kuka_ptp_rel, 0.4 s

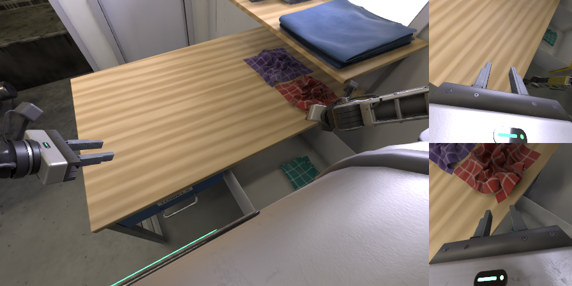R joints 42 94 -94 114 5 -46 117, 324 -535 860, 50 -44 -74, -65 -76 1, 38. L joints 91 61 -116 118 -89 24 -18, 416 117 967, 27 -65 -71, -93 -37 0, 39. Torso joints 481. Base. Head -26 57. Camera 103 -30 1340, 49 -24 -84, -44 -90 0

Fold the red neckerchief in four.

R: PTP_REL {A1 0.95, A2 -6.37, A3 1.60, A4 -7.18, A5 4.59, A6 -4.81, A7 1.55}
R: GRIP(34.4)
